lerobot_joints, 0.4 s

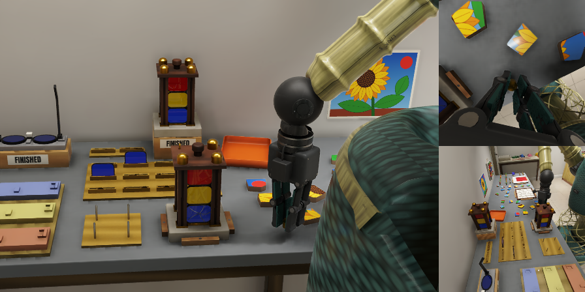R joints 138 11 49 127 124 45 133, 497 59 844, -1 0 -100, -76 -65 1, 16. Torso joints 482. Base. Camera -481 383 1426, 90 -17 -40, -17 -98 3
{"j1.pos": 138.3, "j2.pos": 10.6, "j3.pos": 49.2, "j4.pos": 126.8, "j5.pos": 123.7, "j6.pos": 45.4, "j7.pos": 133.1, "grip.pos": 15, "t1.pos": 481.9, "forward.pos": 0.0, "left.pos": 0.0, "turn_left.pos": 0.0}

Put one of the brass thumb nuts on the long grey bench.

{"j1.pos": 137.4, "j2.pos": 9.4, "j3.pos": 47.9, "j4.pos": 127.0, "j5.pos": 121.9, "j6.pos": 43.4, "j7.pos": 134.2, "grip.pos": 7, "t1.pos": 481.9, "forward.pos": 0.0, "left.pos": 0.0, "turn_left.pos": 0.0}
